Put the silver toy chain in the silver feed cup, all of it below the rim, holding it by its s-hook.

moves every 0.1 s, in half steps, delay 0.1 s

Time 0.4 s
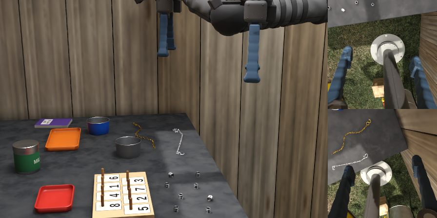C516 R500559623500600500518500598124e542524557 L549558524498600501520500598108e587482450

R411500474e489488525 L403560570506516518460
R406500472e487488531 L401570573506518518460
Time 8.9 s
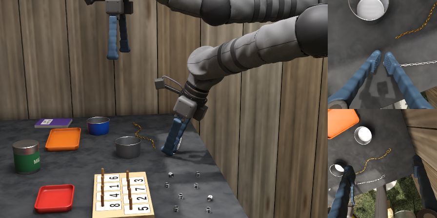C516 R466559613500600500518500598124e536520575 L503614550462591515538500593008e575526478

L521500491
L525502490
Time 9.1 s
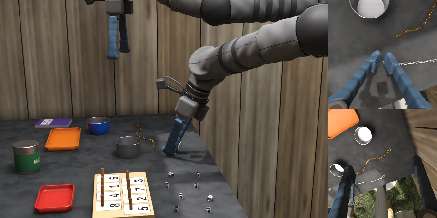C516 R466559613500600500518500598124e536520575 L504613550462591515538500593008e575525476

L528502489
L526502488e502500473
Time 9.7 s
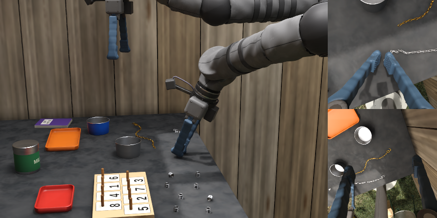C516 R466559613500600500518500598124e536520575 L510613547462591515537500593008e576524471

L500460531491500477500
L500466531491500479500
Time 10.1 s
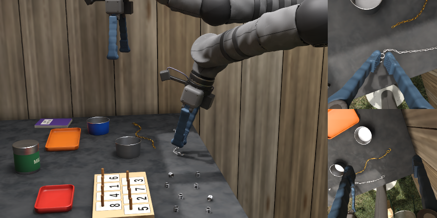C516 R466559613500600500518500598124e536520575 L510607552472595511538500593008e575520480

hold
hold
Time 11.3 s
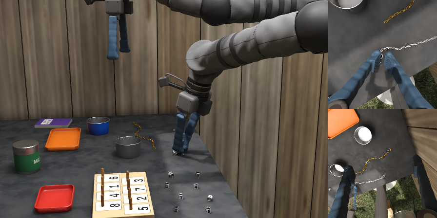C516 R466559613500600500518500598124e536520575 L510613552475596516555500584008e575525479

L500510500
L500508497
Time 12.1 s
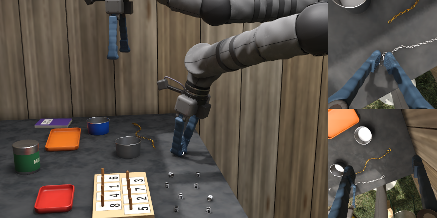C516 R466559613500600500518500598124e536520575 L509614550475596516554500584007e575525478

hold
hold
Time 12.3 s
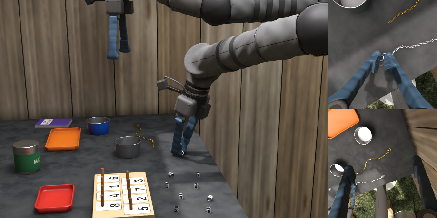C516 R466559613500600500518500598124e536520575 L509614550476596516555500584007e575525478

hold
hold
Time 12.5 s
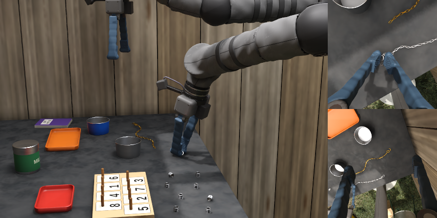C516 R466559613500600500518500598124e536520575 L509614550476596516555500584007e575525478

L497504495500500500493
hold
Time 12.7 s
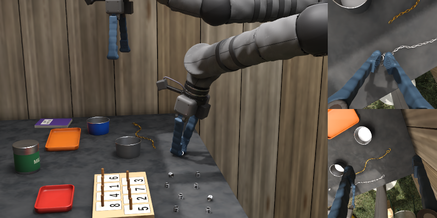C516 R466559613500600500518500598124e536520575 L509614550476596516555500584007e575525478

hold
hold
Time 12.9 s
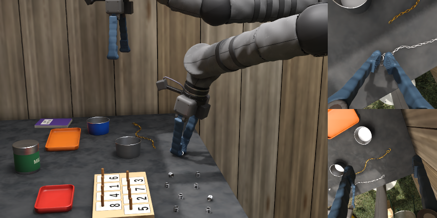C516 R466559613500600500518500598124e536520575 L509614550476596516555500584005e575526478

hold
L500502500
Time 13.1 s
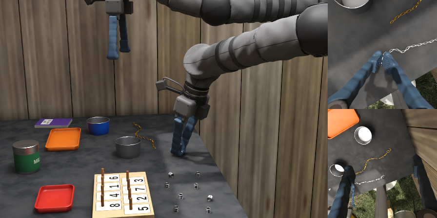C516 R466559613500600500518500598124e536520575 L509614549476596516555500584001e575526478

hold
hold
L500474500
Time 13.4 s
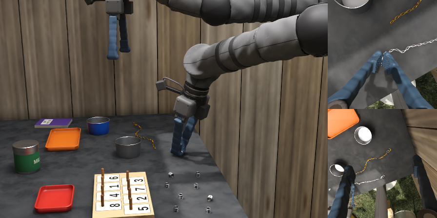C516 R466559613500600500518500598124e536520575 L509614549476596516555500584001e575526478

L500444500
L500404500500496503500
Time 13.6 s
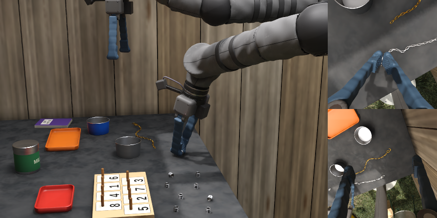C516 R466559613500600500518500598124e536520575 L509611549475596516554500584002e575523477

L500380500503494503500
L499366502506490505500
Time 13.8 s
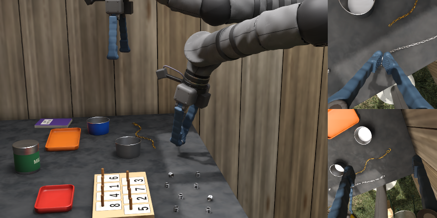C516 R466559613500600500518500598124e536520575 L509601549474595516553500585002e575517475

L499362502508488506500e506422468
L499366502509486508500e510428469
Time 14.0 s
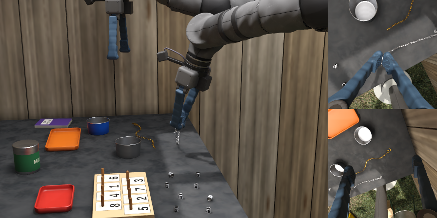C516 R466559613500600500518500598124e536520575 L509590549471594517550499586001e575510472

L497370500508484509500e512432474
L498384499508484509500e512436476
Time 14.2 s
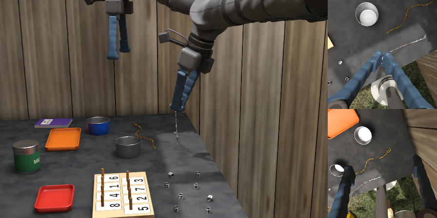C516 R466559613500600500518500598124e536520575 L508578549468593519546498589001e576504470

L499396502508484509500
L499412502509486508500
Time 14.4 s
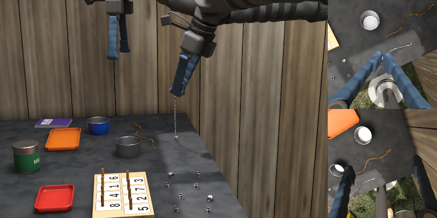C516 R466559613500600500518500598124e536520575 L508569549464591519542498591001e577499468

L497424500509486508500
L489436501511486509500
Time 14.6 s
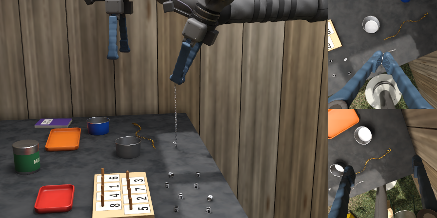C516 R466559613500600500518500598124e536520575 L508562549461590520538496592001e578495467

L477442502509484511500
L462440502509484511500
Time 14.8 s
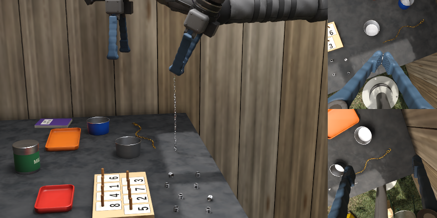C516 R466559613500600500518500598124e536520575 L507557549458588521534494594001e579493466

L449432501508484509500
L433428501508486509500
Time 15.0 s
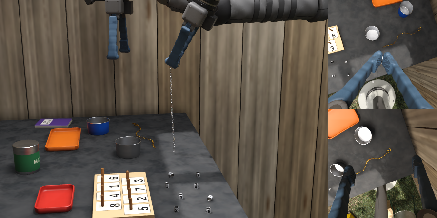C516 R466559613500600500518500598124e536520575 L503551549454587521530493595001e579491467

L422432502508486509500
L412444501508486512500
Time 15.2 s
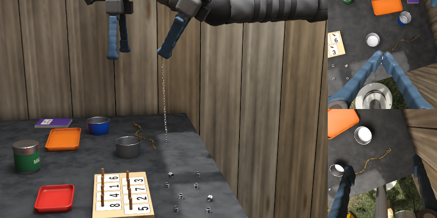C516 R466559613500600500518500598124e536520575 L496545550452585521526491596001e579490470

L411460503508484512500
L419478502508486512500
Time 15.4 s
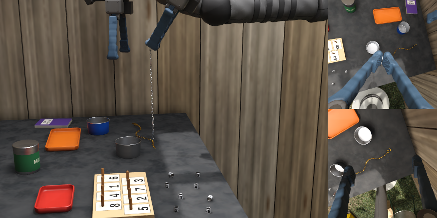C516 R466559613500600500518500598124e536520575 L489541550449583521522490597001e579490475

L431492501508488509500
L448498500505492507500
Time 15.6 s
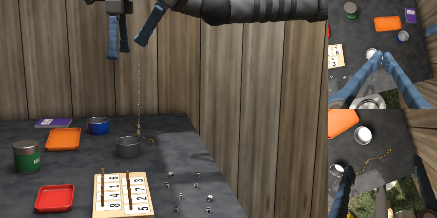C516 R466559613500600500518500598124e536520575 L483540550446581520519488597001e578492479

L460500500503494505500
L476500500
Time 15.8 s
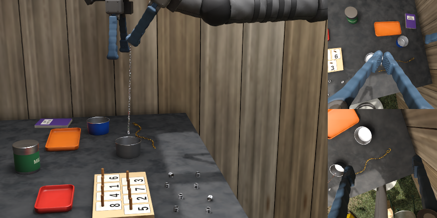C516 R466559613500600500518500598124e536520575 L479540550444580520517487598001e578493482

hold
hold
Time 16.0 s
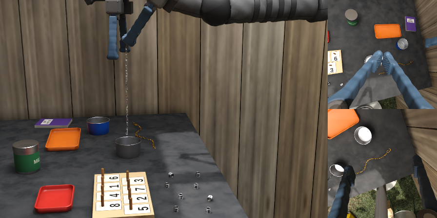C516 R466559613500600500518500598124e536520575 L477540550443580520517487598001e578494483

hold
hold
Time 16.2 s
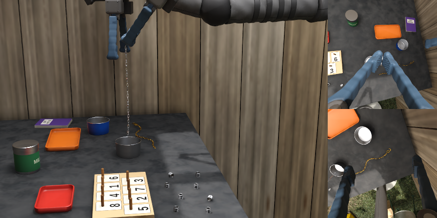C516 R466559613500600500518500598124e536520575 L477540550443580520517487598001e578494483

hold
hold
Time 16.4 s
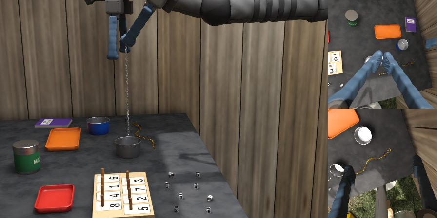C516 R466559613500600500518500598124e536520575 L477540550443580520517487598001e578494483

hold
hold
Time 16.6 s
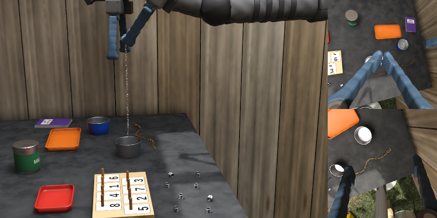C516 R466559613500600500518500598124e536520575 L477540550443580520517487598001e578494483

hold
hold
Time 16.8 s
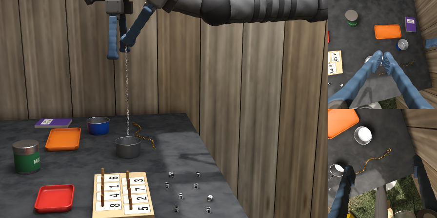C516 R466559613500600500518500598124e536520575 L477540550443580520517487598001e578494483

hold
hold
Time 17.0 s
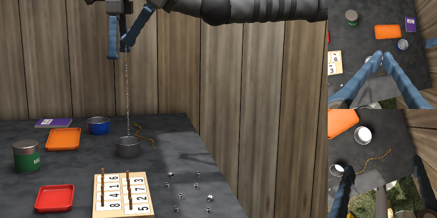C516 R466559613500600500518500598124e536520575 L477540550443580520517487598001e578494482

hold
hold
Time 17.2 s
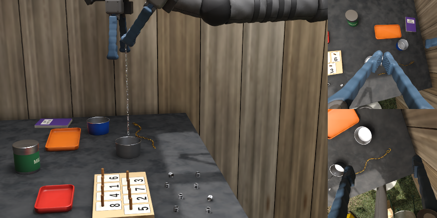C516 R466559613500600500518500598124e536520575 L477540550443580520517487598001e578494482

hold
hold
